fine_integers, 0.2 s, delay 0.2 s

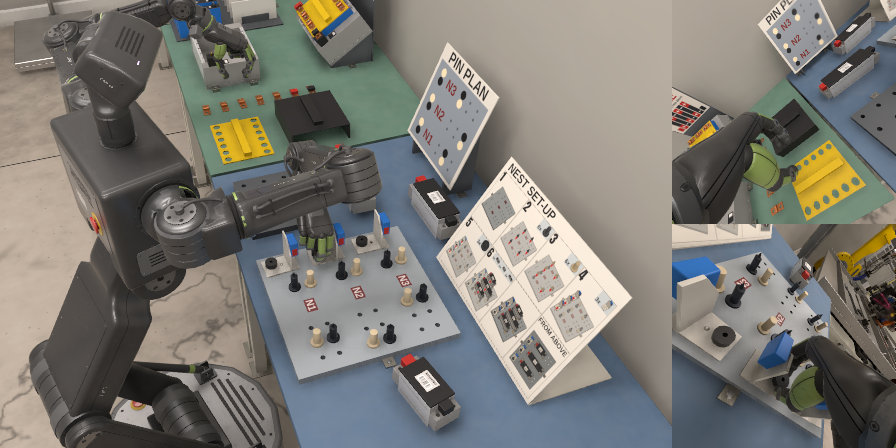R 370 -120 23, -11 3 -99, -24 -97 0, 17, tips 11 30 124, 24 61 125, 5 63 125, -10 41 58, -22 41 53. L 445 375 219, 0 -1 -100, -94 35 0, 34, tips 15 -23 124, 24 -72 125, 6 -71 125, -10 -40 66, -21 -39 59. Base. Camera -232 -1077 1174, 41 60 -69, 82 -57 0
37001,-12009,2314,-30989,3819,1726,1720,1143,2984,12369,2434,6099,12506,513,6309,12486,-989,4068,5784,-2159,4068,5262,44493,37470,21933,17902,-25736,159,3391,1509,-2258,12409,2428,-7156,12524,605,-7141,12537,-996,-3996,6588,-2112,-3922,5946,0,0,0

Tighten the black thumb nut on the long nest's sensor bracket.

36753,-12129,2325,-29740,8429,2091,197,1976,6071,11074,2099,4619,11950,517,4880,11823,-992,4152,5662,-2130,4100,5215,44446,37451,21958,17907,-25740,171,3413,1511,-2266,12410,2430,-7144,12528,601,-7184,12538,-1002,-3999,6541,-2081,-3877,5902,-21,-3,2
